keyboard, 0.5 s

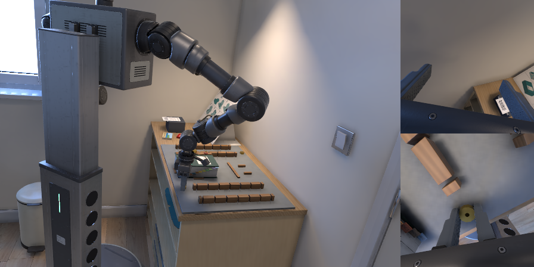R 4 630 1109, 0 100 0, -10 0 -100, 23. L -436 218 1810, 19 49 85, 98 -2 -21, 110. Base. Camera 652, 4 33 94, 99 -12 0

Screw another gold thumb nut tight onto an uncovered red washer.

R> a1 r45 w3 q3 x23
